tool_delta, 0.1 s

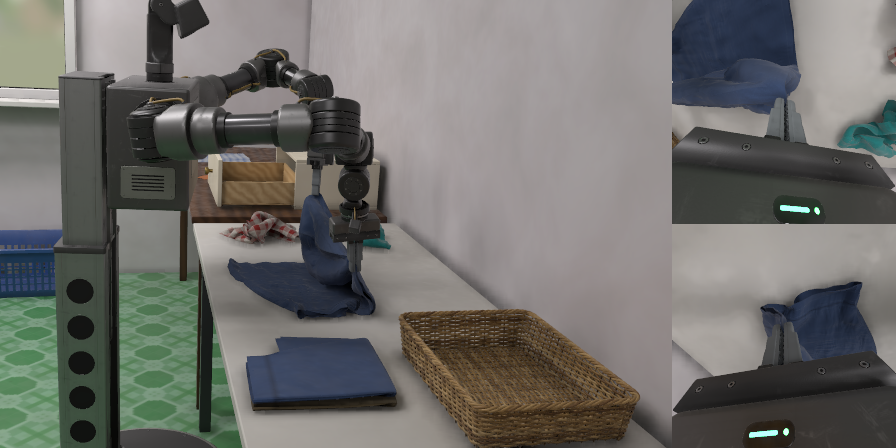R 77 535 1734, 8 99 12, -97 10 -21, 3. L -30 448 2148, -1 99 -16, 13 16 98, 3. Base. Camera 666, 1 24 97, 100 -6 0

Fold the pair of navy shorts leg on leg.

R500508505502501500501 L512498511501502501501 B500500500
